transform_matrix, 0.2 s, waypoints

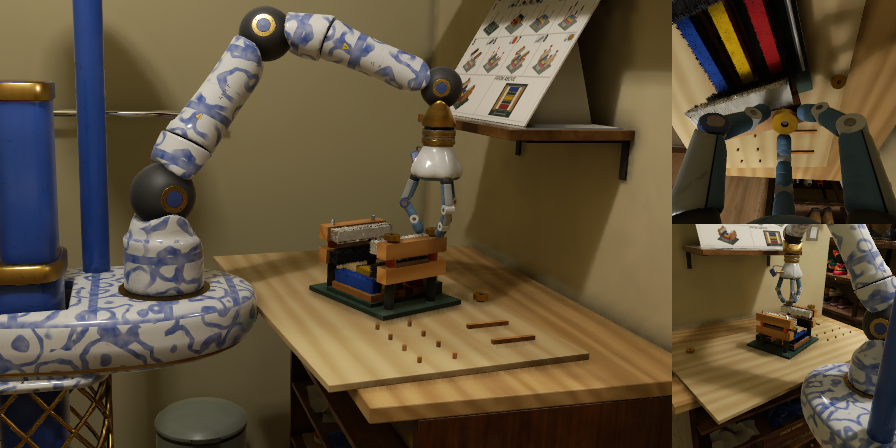R 538 -72 163, -1 0 -100, 90 -44 -1, 34, tips 0 -25 147, 22 13 146, -22 13 147. Base. Camera -7 -1385 445, 26 95 -20, 97 -26 3
matrix: 0.443 0.897 -0.007 0.538 0.897 -0.443 0.002 -0.072 -0.001 -0.007 -1.000 0.163; gripper: 0.034; thumb: 0.000 -0.025 0.147; index: 0.022 0.013 0.146; middle: -0.022 0.013 0.147
base: 0.000 0.000 0.000

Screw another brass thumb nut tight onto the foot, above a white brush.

matrix: -0.065 0.998 -0.007 0.539 0.998 0.065 -0.002 -0.072 -0.001 -0.007 -1.000 0.164; gripper: 0.035; middle: -0.023 0.012 0.147
